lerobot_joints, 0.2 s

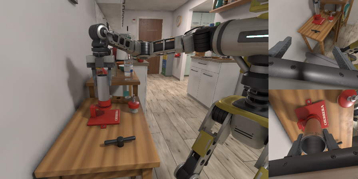R joints 68 57 -53 85 -104 106 137, 481 -378 941, 0 0 -100, -91 42 0, 50. L joints 20 57 20 124 -62 86 -51, 349 227 1117, 29 -85 -45, -91 -10 -40, 110. Torso joints 375. Base. Camera 609 168 1100, -44 -83 -33, -88 47 0
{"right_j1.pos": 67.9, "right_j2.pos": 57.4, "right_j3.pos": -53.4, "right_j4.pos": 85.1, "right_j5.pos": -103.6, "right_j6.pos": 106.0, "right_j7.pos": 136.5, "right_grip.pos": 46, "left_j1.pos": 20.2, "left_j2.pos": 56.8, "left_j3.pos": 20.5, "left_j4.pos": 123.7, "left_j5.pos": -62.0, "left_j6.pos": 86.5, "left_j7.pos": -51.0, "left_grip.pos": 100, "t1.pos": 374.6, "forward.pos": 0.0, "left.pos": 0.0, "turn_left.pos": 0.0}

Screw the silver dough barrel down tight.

{"right_j1.pos": 66.9, "right_j2.pos": 56.6, "right_j3.pos": -51.7, "right_j4.pos": 84.9, "right_j5.pos": -104.7, "right_j6.pos": 106.8, "right_j7.pos": 163.4, "right_grip.pos": 41, "left_j1.pos": 20.2, "left_j2.pos": 56.7, "left_j3.pos": 20.4, "left_j4.pos": 123.6, "left_j5.pos": -62.0, "left_j6.pos": 86.5, "left_j7.pos": -51.1, "left_grip.pos": 100, "t1.pos": 374.7, "forward.pos": -0.1, "left.pos": 0.0, "turn_left.pos": 0.0}
